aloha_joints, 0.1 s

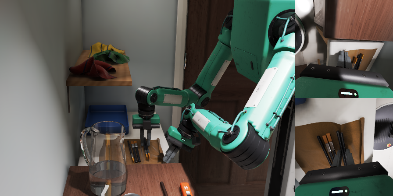R joints 21 10 -39 95 21 -104 -49, 507 -77 30, 0 0 -100, -100 0 0, 16. L joints 40 31 -91 115 9 -84 1, 438 71 27, 51 -1 -86, 86 1 51, 2. Torso joints 728. Base. Camera 639 1175 618, -10 -95 -30, -99 10 2
[0.705, 0.536, -1.596, 2.003, 0.159, -1.460, 0.012, 0.02, 0.363, 0.182, -0.683, 1.665, 0.372, -1.822, -0.858, 0.14, 0.728, 0.000, 0.000, 0.000]

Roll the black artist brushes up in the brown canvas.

[0.705, 0.536, -1.596, 2.003, 0.159, -1.460, 0.012, 0.03, 0.367, 0.182, -0.681, 1.676, 0.376, -1.836, -0.855, 0.11, 0.728, 0.000, 0.000, 0.000]
